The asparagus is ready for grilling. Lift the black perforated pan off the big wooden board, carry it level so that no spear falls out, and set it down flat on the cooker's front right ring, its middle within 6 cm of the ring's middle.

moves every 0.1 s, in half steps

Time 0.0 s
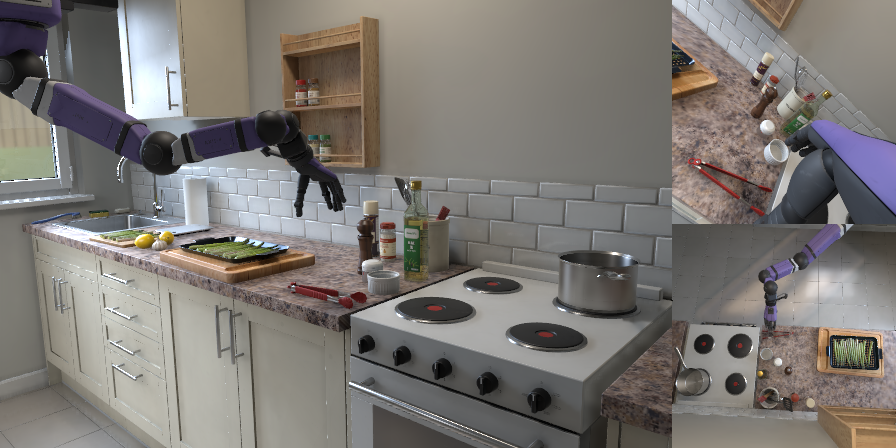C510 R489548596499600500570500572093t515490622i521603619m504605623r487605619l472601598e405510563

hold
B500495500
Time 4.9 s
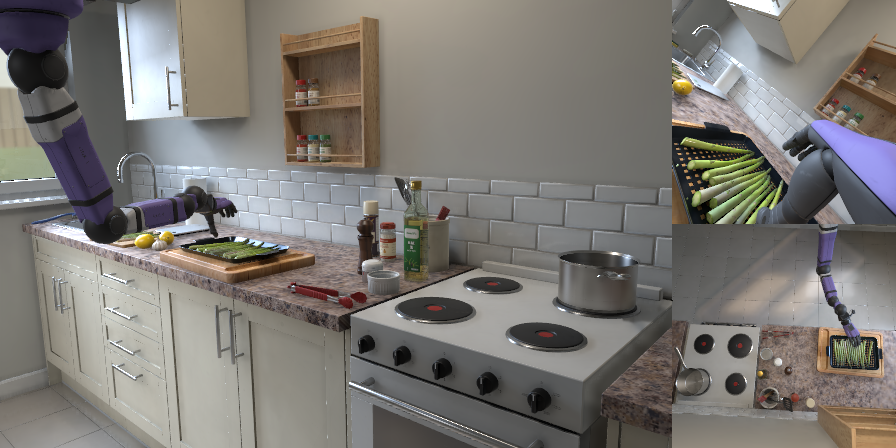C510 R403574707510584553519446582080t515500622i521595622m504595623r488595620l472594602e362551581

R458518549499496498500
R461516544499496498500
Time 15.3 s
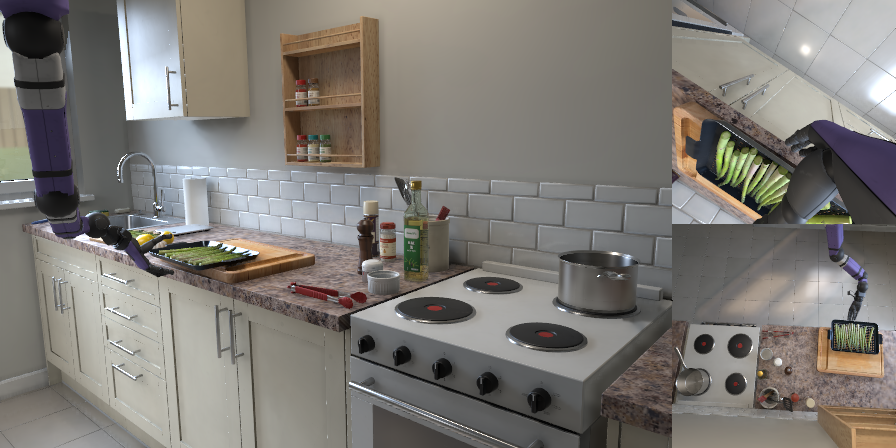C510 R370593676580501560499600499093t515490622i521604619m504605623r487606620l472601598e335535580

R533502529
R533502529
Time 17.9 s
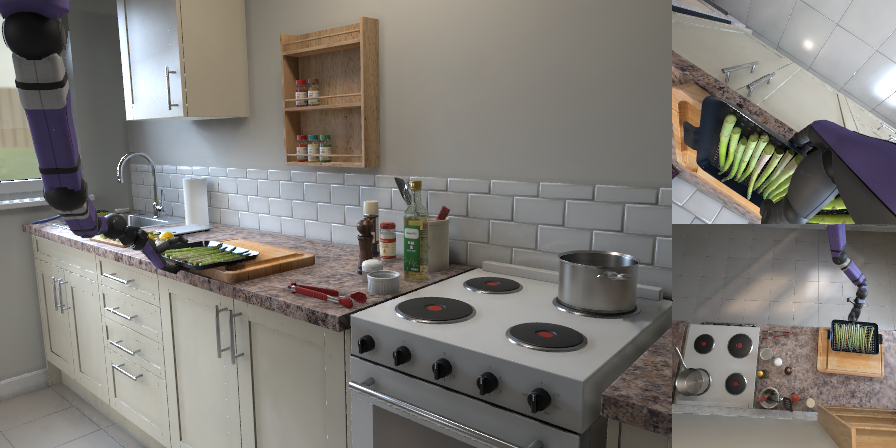C510 R378594684580500561500600500066t515508622i521594622m504584623r488584620l471601599e337533588

R500502500t500498500i500499500m500499500r499500500
Rt500509499i500493501m500496499r500499500
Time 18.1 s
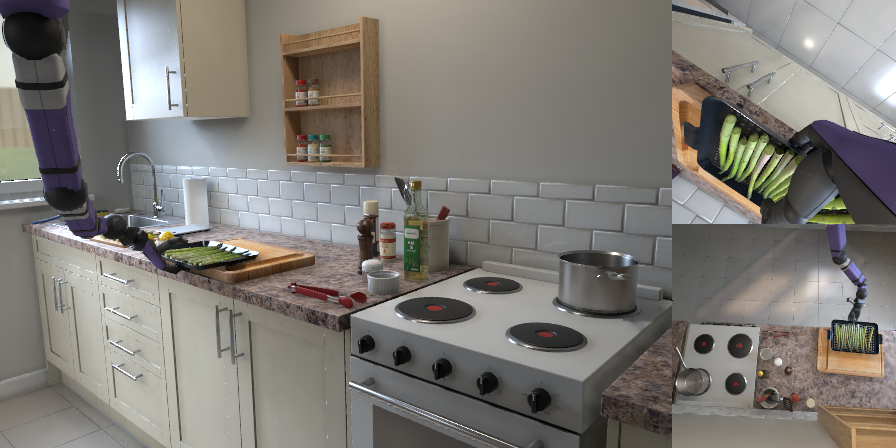C510 R378594684580499561501600501066t515509622i521594622m504585623r487584620l471601599e337532588

Rt501525496i500485502m500491499r501496500l500499500
Rt503541488i499476501m500485497r501494500l500499501
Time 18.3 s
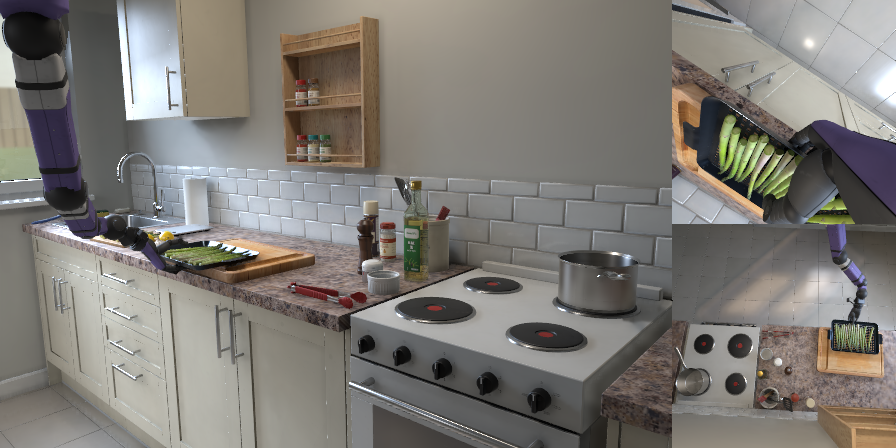C510 R378594684580499561501600501051t515519621i521587623m504582623r487583620l472601599e337532588

R500502500502500499500t503534488i499479500m500485497r500494499
Rt502520492i500483499m500487497r500494499
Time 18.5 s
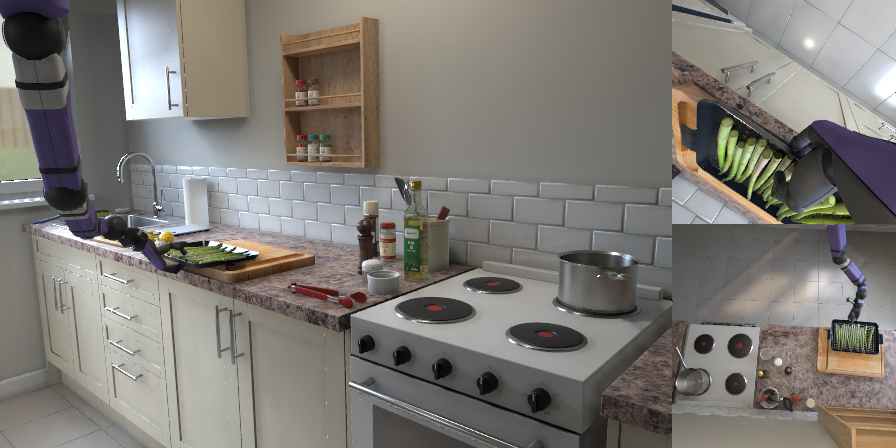C510 R379595684580499561501600501014t517546613i520574624m504574622r488579619l471600599e336532588

Rt501510497i500483496m500485497r500494499
R500498503i500483496m500485497r500494500l500498501
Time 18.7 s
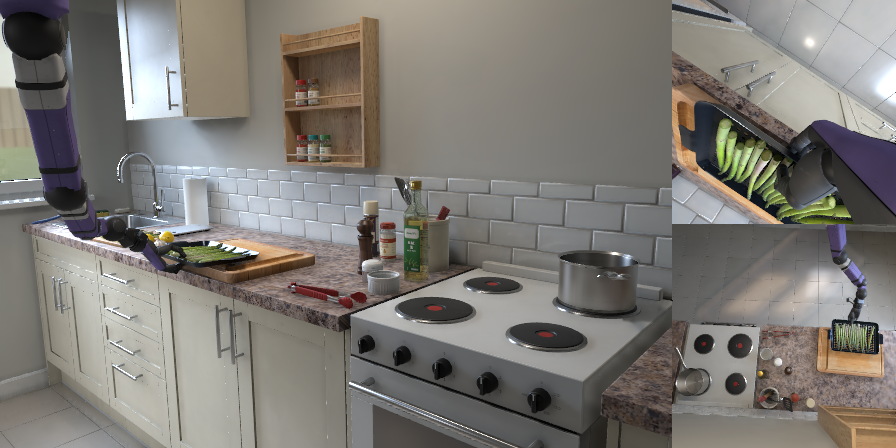C510 R378595684580498561501600501009t518548613i521572623m504572621r488575619l471600599e336532588

R500500503t501509496r500495500
R500500503502500499500t503517490i500481495m501483496r500496500
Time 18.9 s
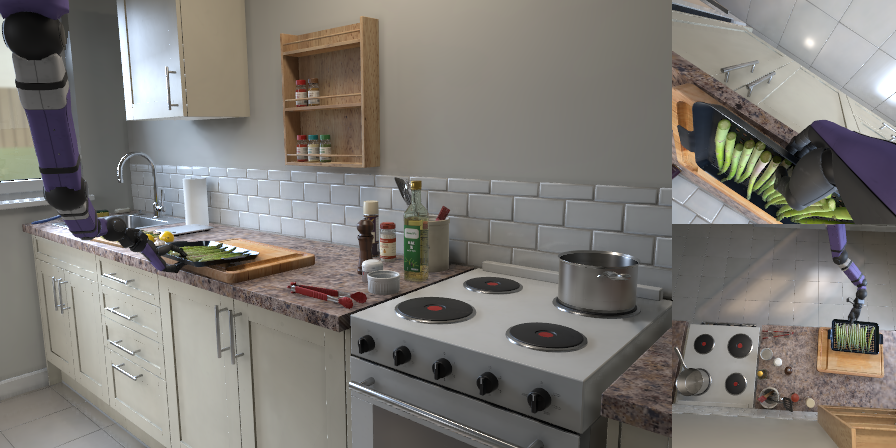C510 R378595684580498561501600501008t517547615i521569623m504570622r488571619l471598600e336532589

Rt503519488m501483496r500496500
R501498502t503519488i499481495m501482496l500501500
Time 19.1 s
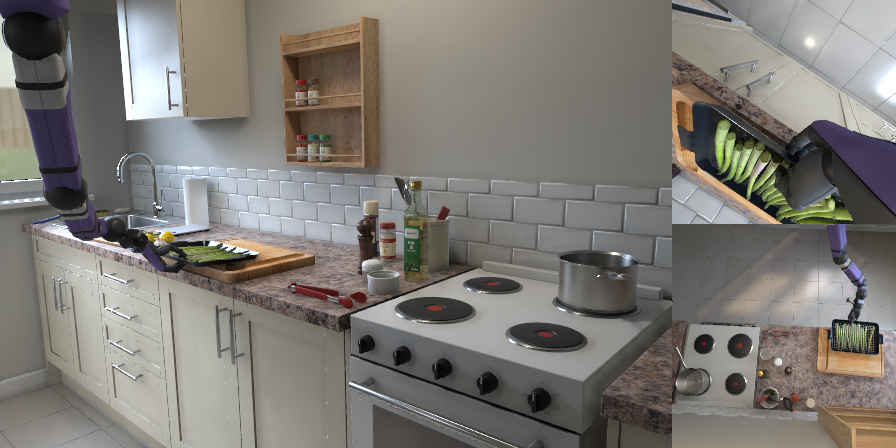C510 R378595684579498561502600501007t518547615i521569623m504569623r488570619l472598600e336532589

R501498502502500499500t503521486i499480494m501481494r500496499
Rt503522486i499479494m501480494r500495499
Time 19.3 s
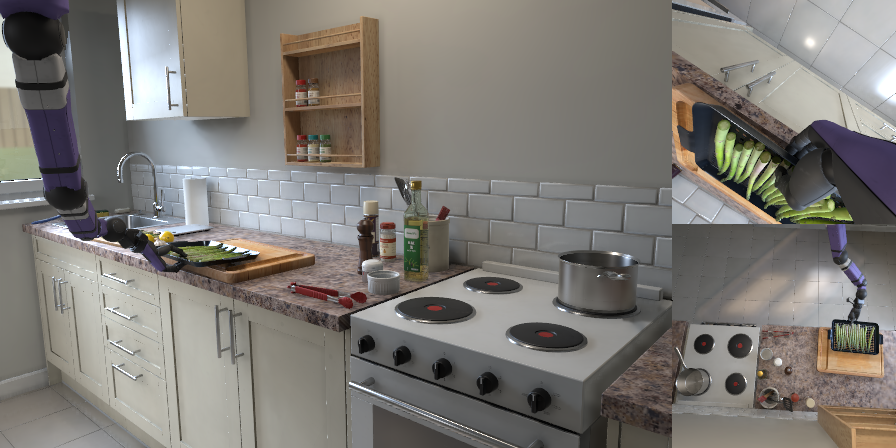C510 R378595684579498561502600501007t517547615i520569623m504569624r488570619l471599600e336532589

R500500500t504522485r500496499l500499501
Rt504523484i500480494m500480493
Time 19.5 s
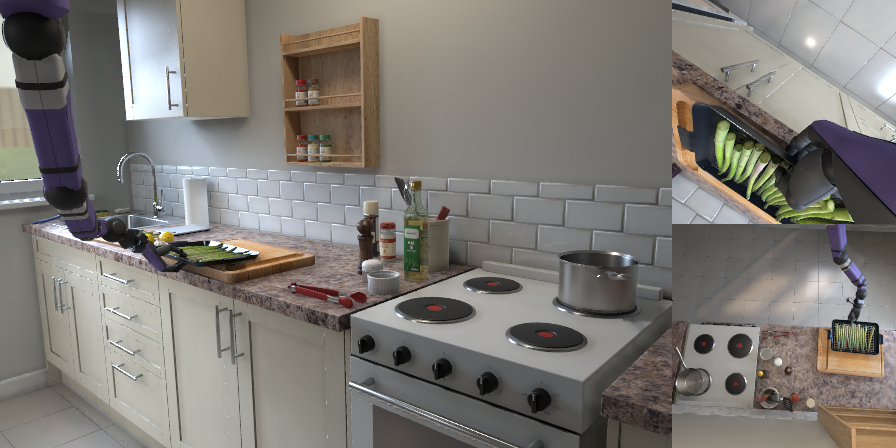C510 R378595684579498561502600501007t517547616i520568623m505568624r487569619l471599600e336532589

R501500502i500481495l501498501
R501500502l501498501
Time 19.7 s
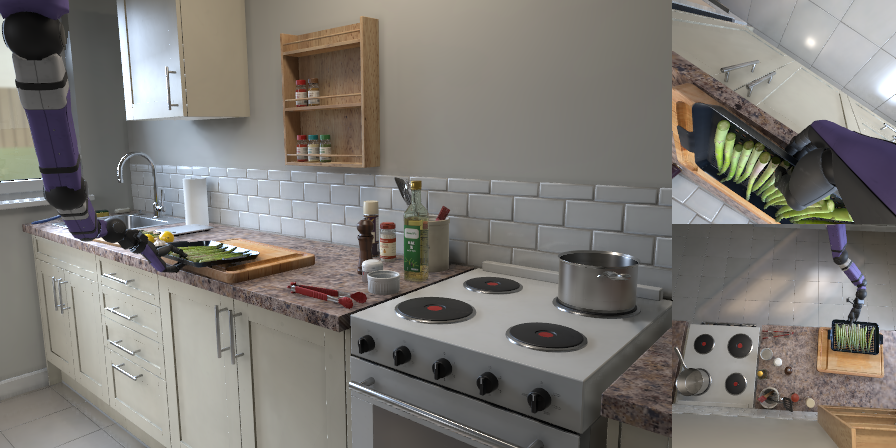C510 R378596684579498561502600501007t517547616i521568623m504568625r487569619l471598601e336532589

R501500502503500497500t504524483
Rl500498501
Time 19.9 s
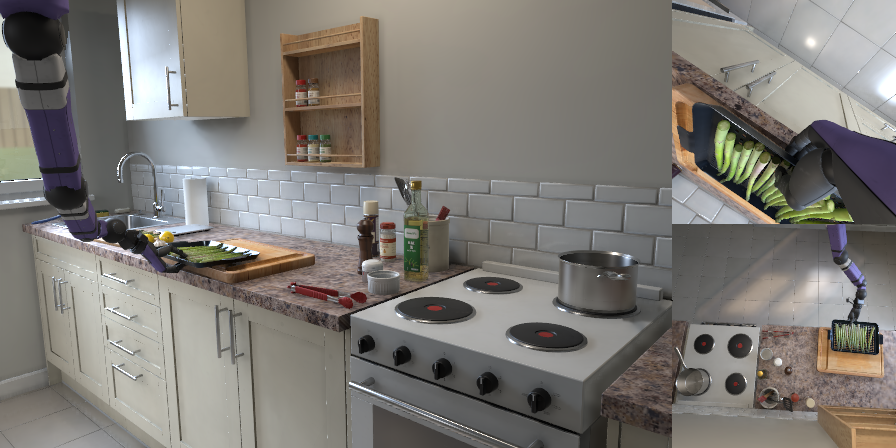C510 R378596684579497561503600501007t517547616i520568623m504568625r487569619l472596601e336532589

R500496503507500496500l500498501
R500494503510500494500m501480492r500497500l500498501
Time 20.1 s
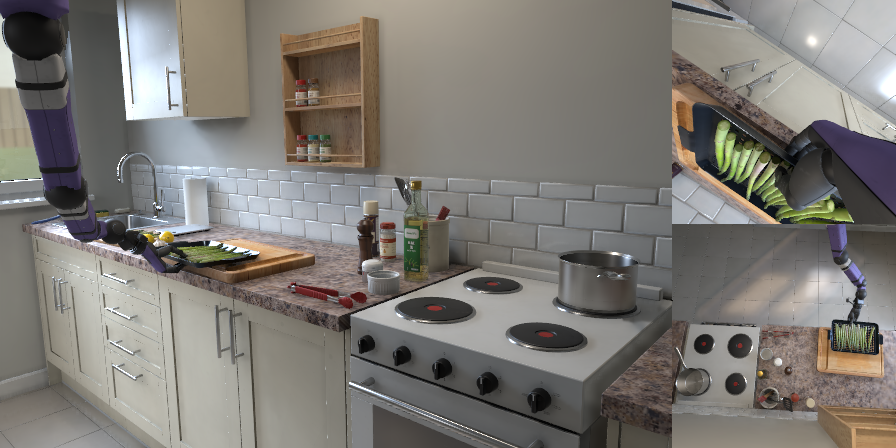C510 R378596684579496561503600502007t517547616i520568623m504568625r487569619l472595602e336532590

R501494502515500487500t504524482l500498501
R504492502518500484500t504525481l500498501
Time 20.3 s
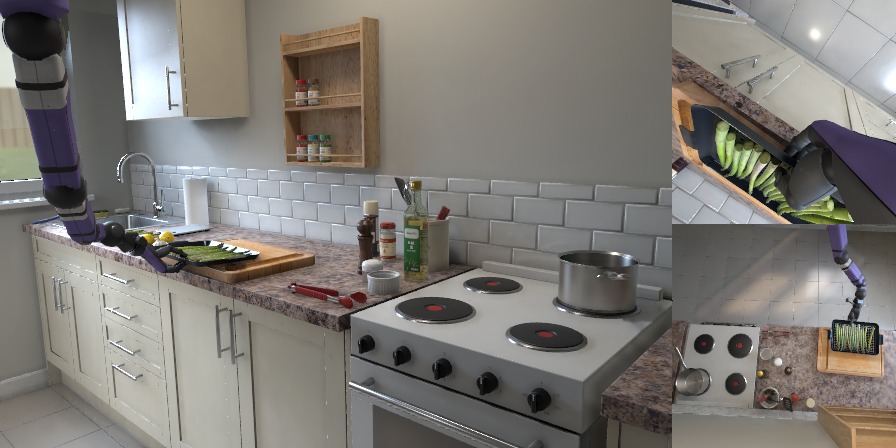C510 R378595684579490561508599507008t517546616i520568623m504569625r487569619l472594602e335531591

R504488499520500483500m501479492r501496499l500498501
R507484496520502483500t505527480i500482495l500498501
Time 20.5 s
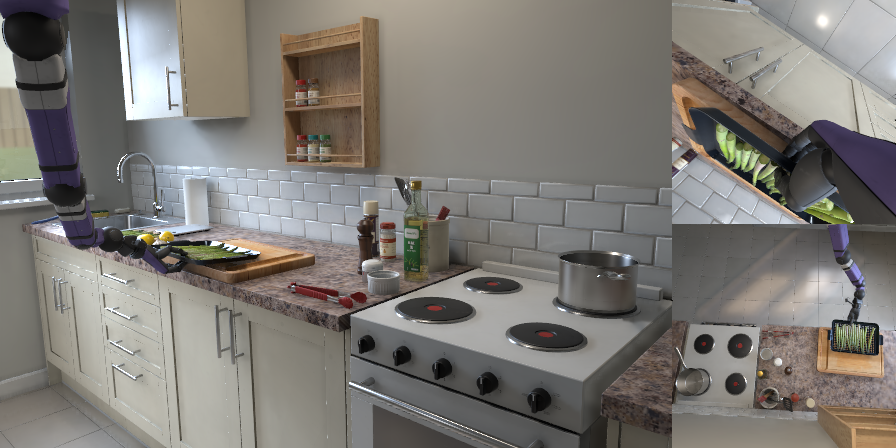C510 R379594684578481560513598513009t517545617i520568623m504569625r487569619l472593603e334530593

R506480495518502484500t505528479l500498501
R506476492517500486500t505529478r500497500l500498501
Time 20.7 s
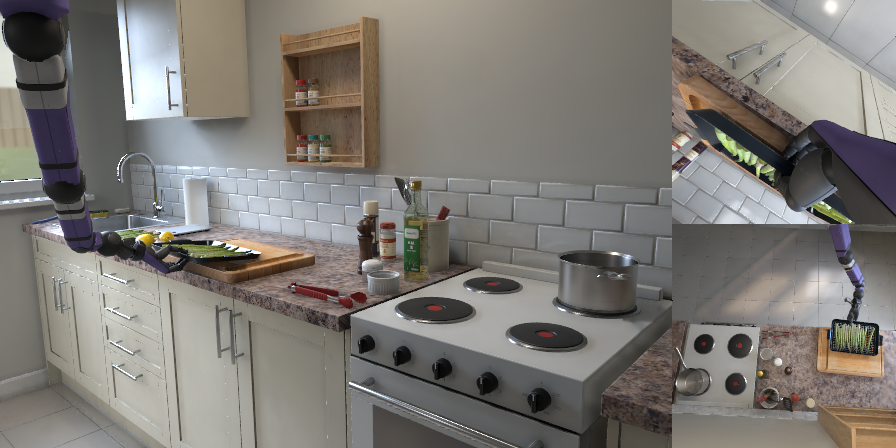C510 R379592684577474558519597518010t517544617i521568623m505569625r488569619l472591603e332528596

R506472489512500490500r500497500l500498501
R508468488509500492500t506529477i499483495l500498501
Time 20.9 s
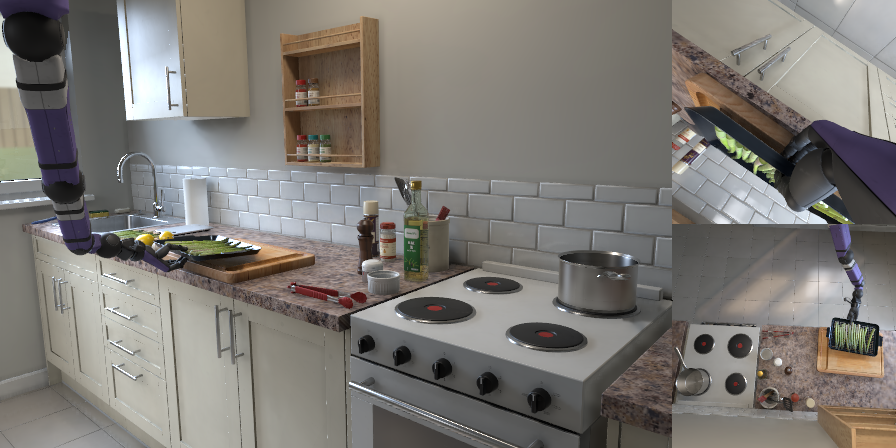C510 R380590682576470557522595521010t517544617i521568623m505570625r488570620l472590604e332529594

R506470492r500496499l500498501
R505478496507500496500
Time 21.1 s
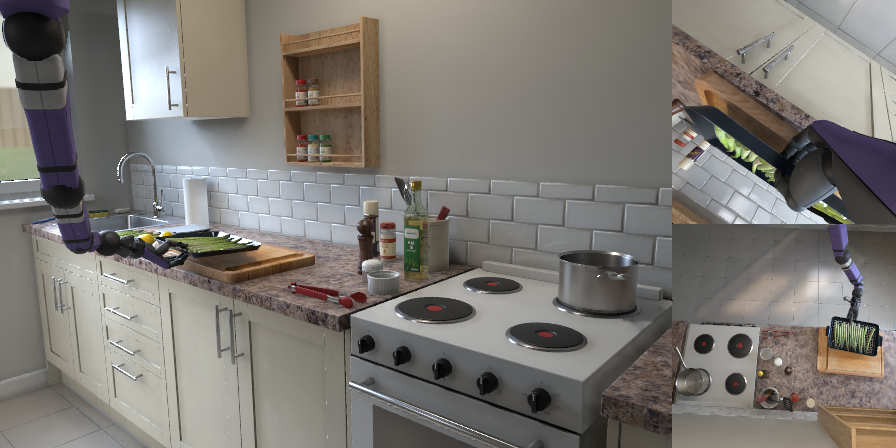C510 R380588682576468557523595522010t517544617i521569623m505570625r488570620l472589604e334531590

R502488499m500477491l500498501
hold
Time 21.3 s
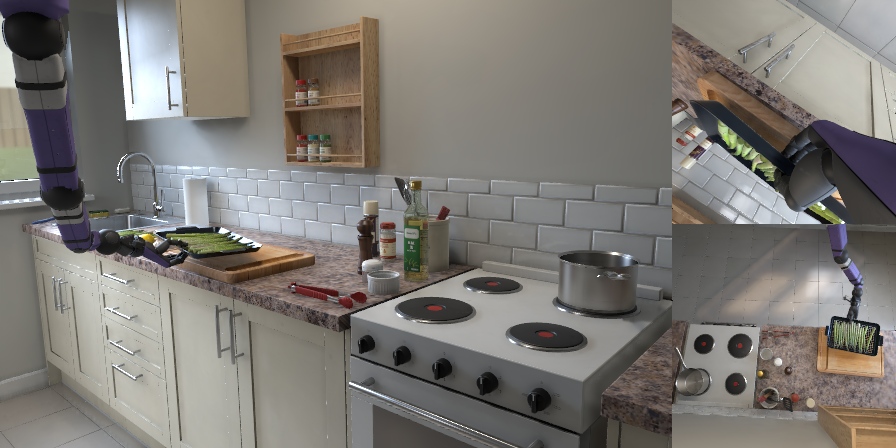C510 R381586681576468557523595523010t518545617i521569623m504570625r488569619l472588605e334532589

R501494502t505529477l501498501
R503494500505500496500
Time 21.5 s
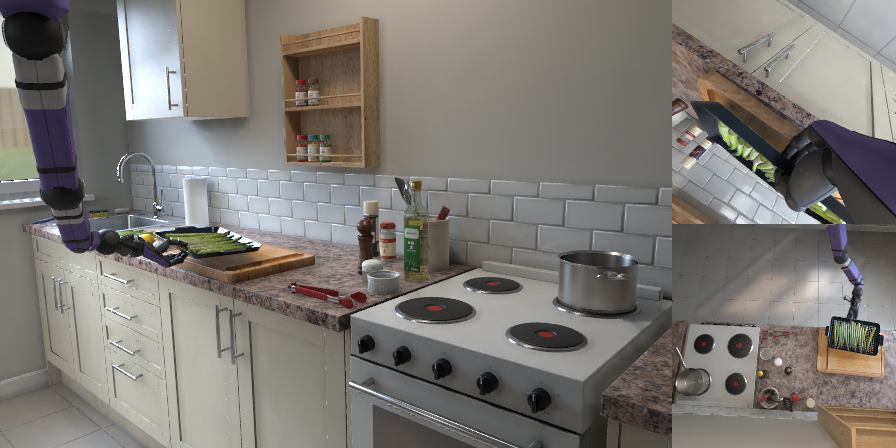C510 R380586681576468557523594523010t518545617i521569623m504570625r488569619l472586605e334532589

Rt505529476r500497500l500498501
hold
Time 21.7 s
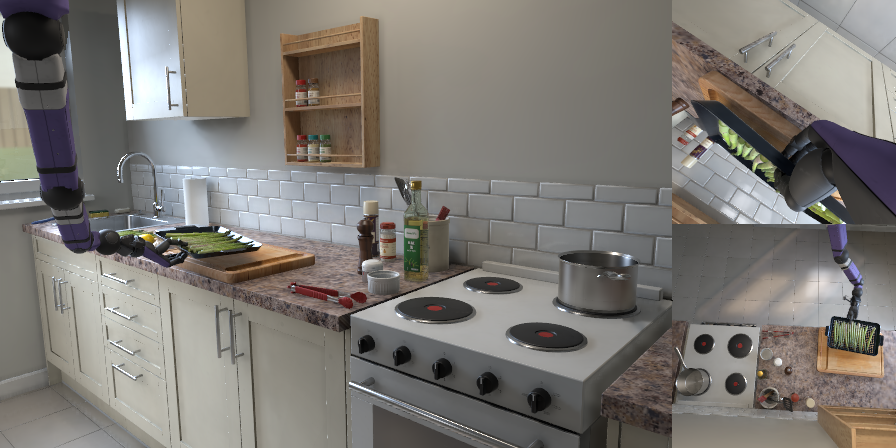C510 R381586681575467557523594524010t518545616i521570623m503570625r488569619l472585605e334532589

R501496502506500498500l500498501
hold
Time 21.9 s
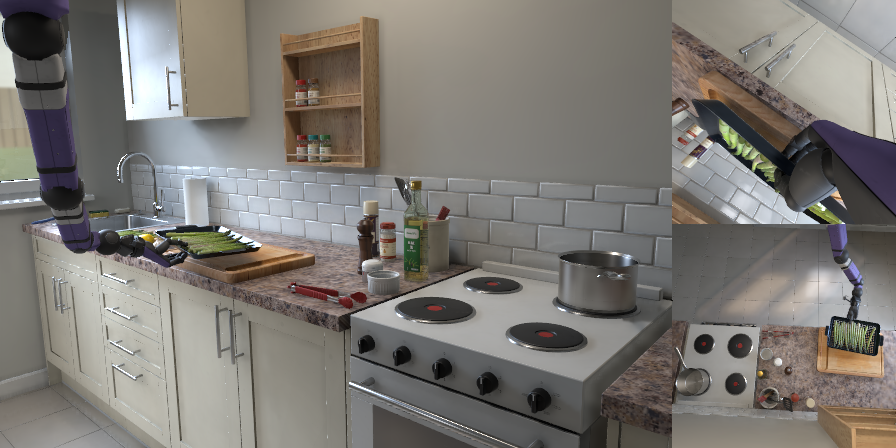C510 R381586681575467557523594524010t518545616i521570623m503570625r487569620l472584606e334532589

R503494503506500495500t505529476r500496499l500498501
R505494506
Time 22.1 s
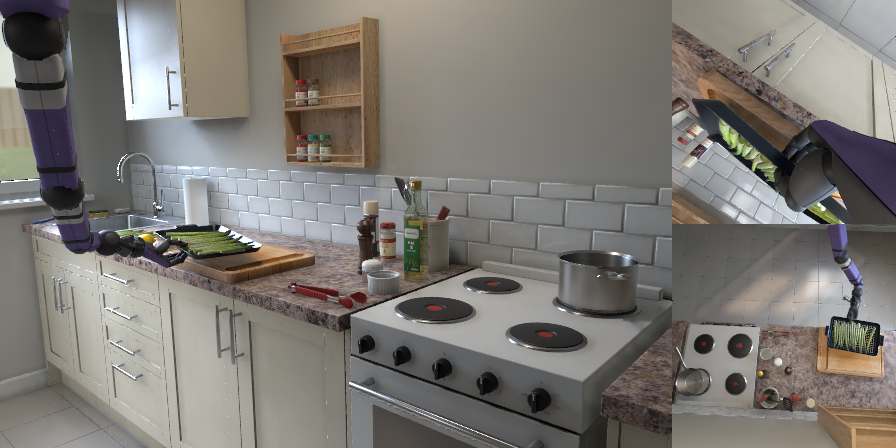C510 R381586681575466556524594524010t518545616i521570623m503570625r487569620l472583606e334531590

R509492511503496495500m501476490l500498501
R516494513502494493500
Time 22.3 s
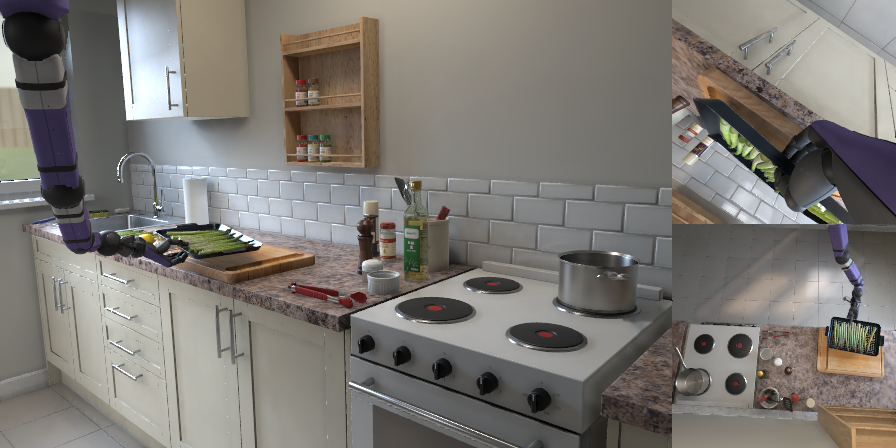C510 R381586682574465557525594525010t518545616i521570623m503570625r487569620l472582606e334531590

R522494513503494492500m502476490l500497500
R521492521503492492500
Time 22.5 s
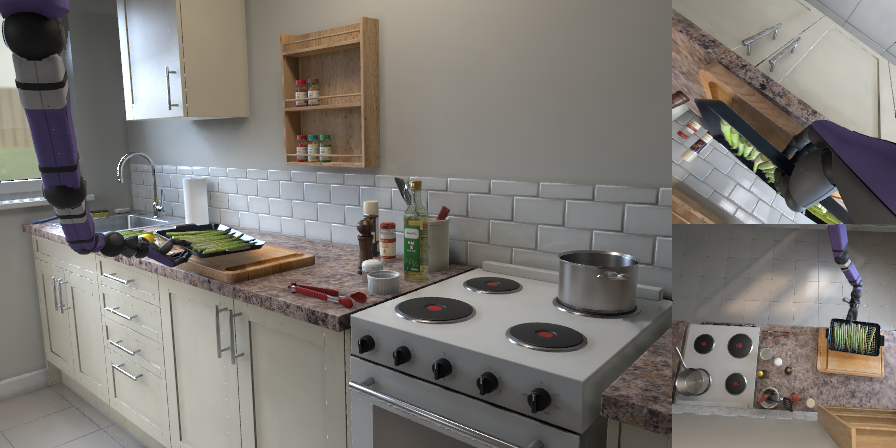C510 R383586684572464559526593525010t518545616i520570623m502570625r487568620l472580607e335531591

R519492518502494493500
R512494511503496495500r501498500l500490501
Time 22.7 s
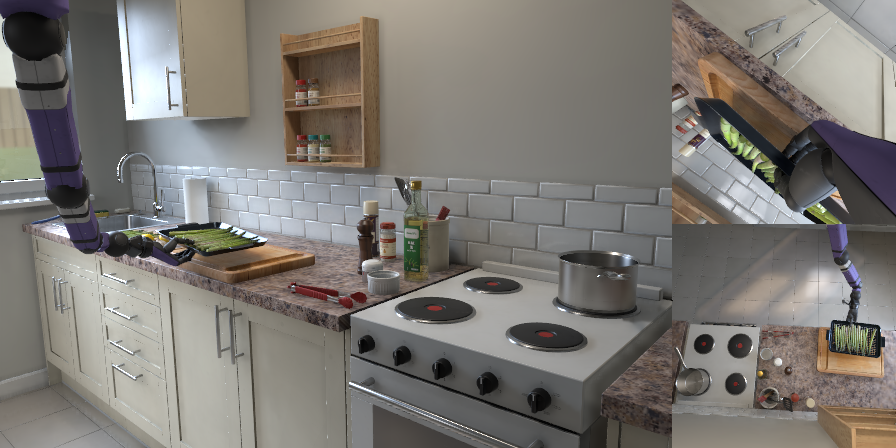C510 R385586686570463561527593525010t518545616i521570623m504570625r487568620l472579606e336531591

R507494508l501489501
R505494503505498496500
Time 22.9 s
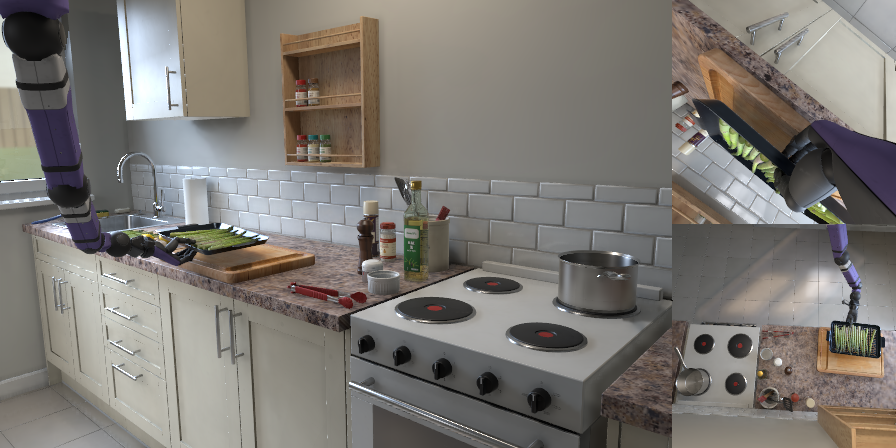C510 R386586686569463562527593525010t518545616i521570623m504570625r488569620l472571607e337531592

hold
Rr500496499l500497500
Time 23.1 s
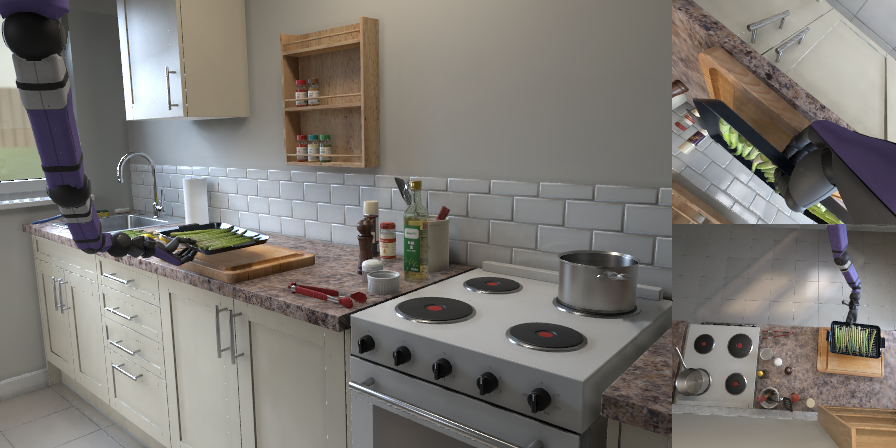C510 R386585687569462562528593525010t518545616i521570623m504570625r488569620l473568607e337531592

hold
R500494500
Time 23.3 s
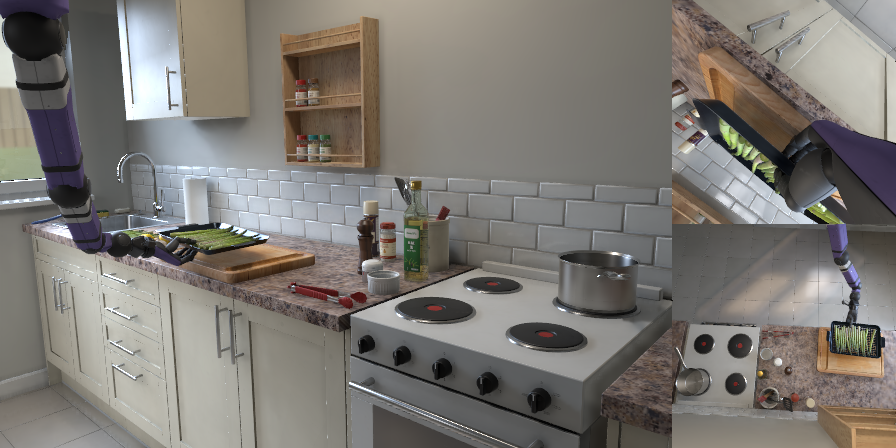C510 R386585687569462562528593525010t518545616i521570623m504570625r488568620l473566607e337531592

hold
B500498500
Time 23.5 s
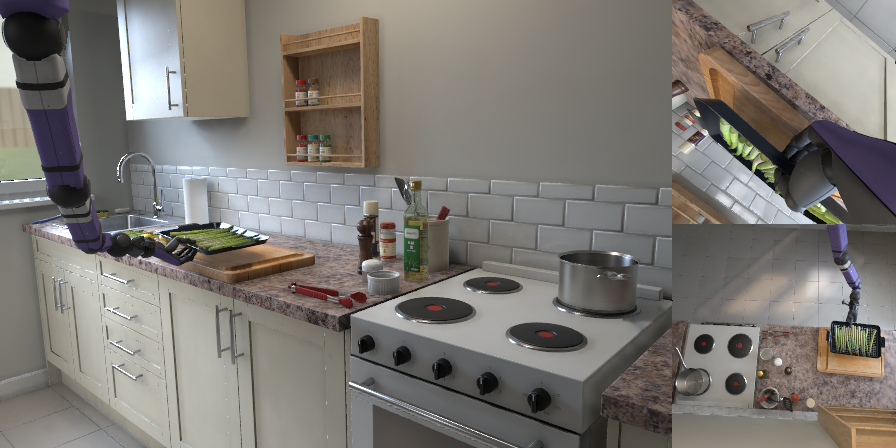C510 R386585686569462562528593525010t518545616i521570623m504570625r488568620l473566607e337531592

Rm501475489r500497500l500499500 B500494500
B500488500
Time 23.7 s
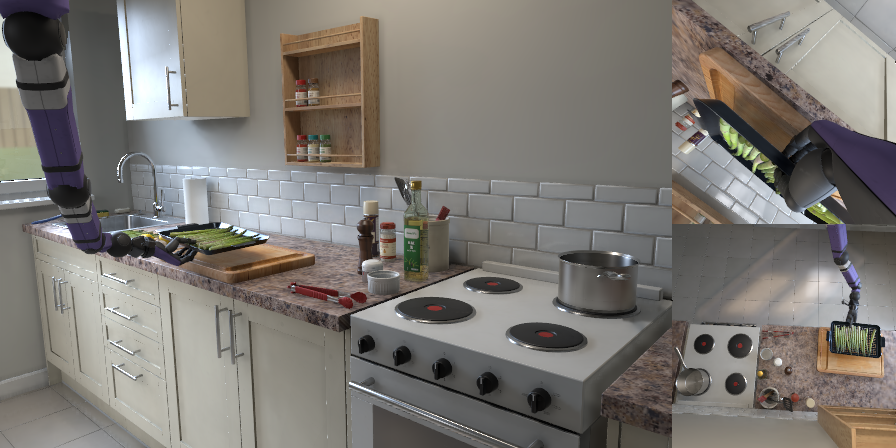C510 R386585686569462562528593525010t518545616i521570623m505570625r488569620l473566607e338531591

B500482500
B500477500
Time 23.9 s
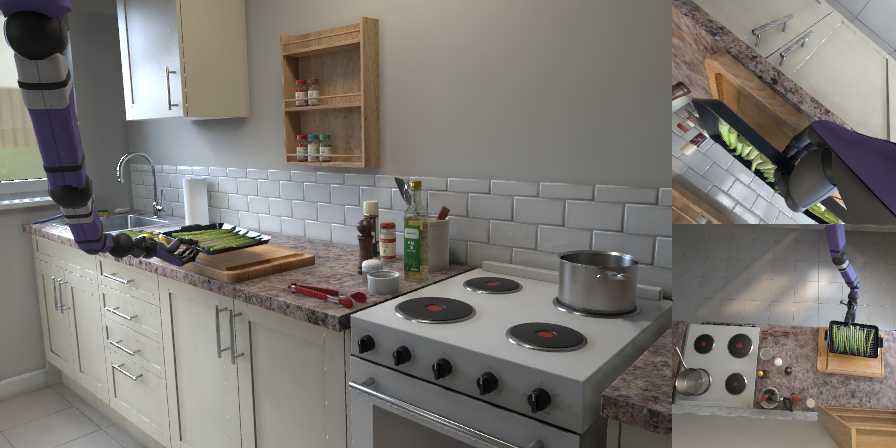C510 R388585684569462562528593525010t518545616i521569623m506570625r488569620l473565607e340531589

Rr500495499 B500473500
B500468500
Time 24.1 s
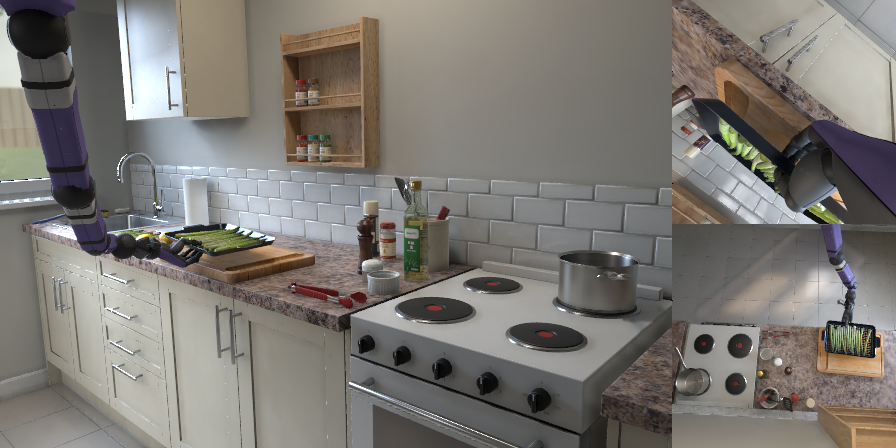C510 R393585680569462562528593525010t518545616i521569623m506570625r488569620l473565607e344531585

B500463500
B500459500
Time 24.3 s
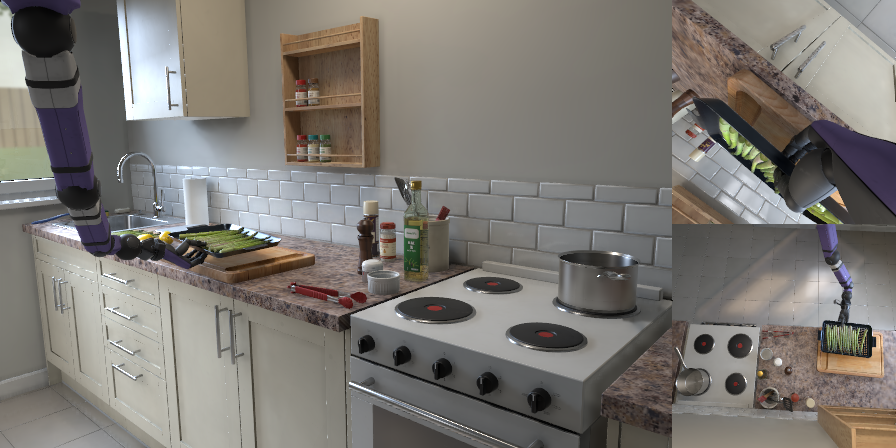C510 R397585676569462562528593525010t518545616i521569623m506569625r487568620l473565607e349531580

B500455500
B500450500
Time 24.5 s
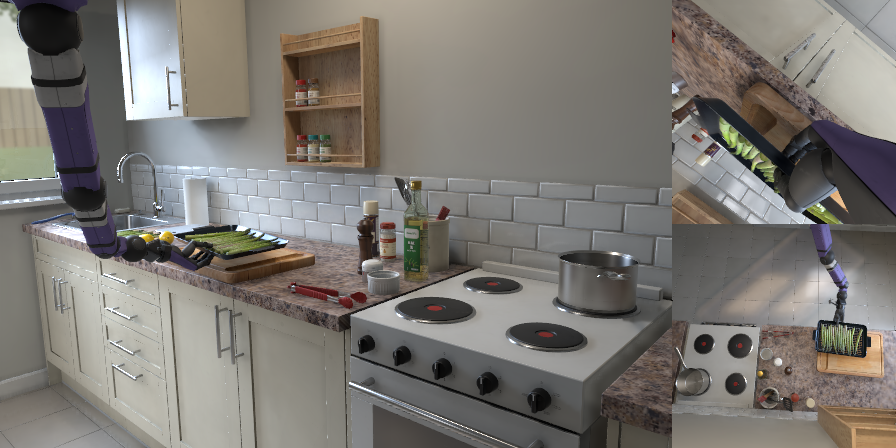C510 R405585668569462562528593525010t518545616i521569623m506569625r487568620l473565607e356531573

B500446500
B500443500
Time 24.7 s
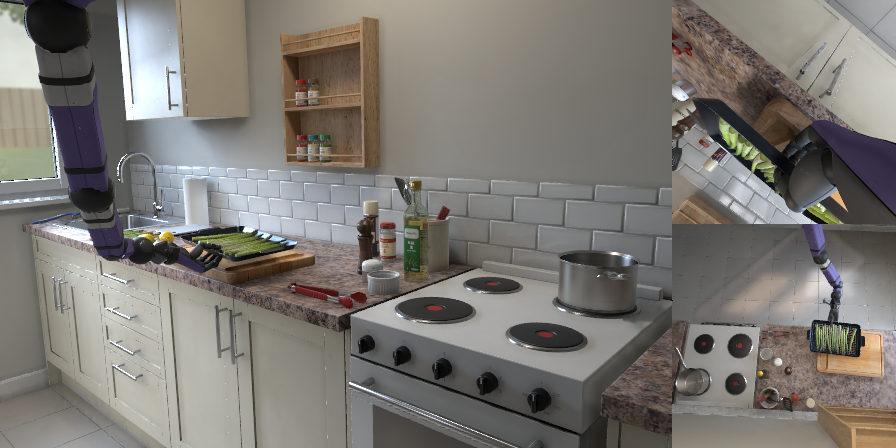C510 R413585660569462562528593525010t518545616i521569623m506569625r487568620l473565607e364531565

B501440500
B501436500
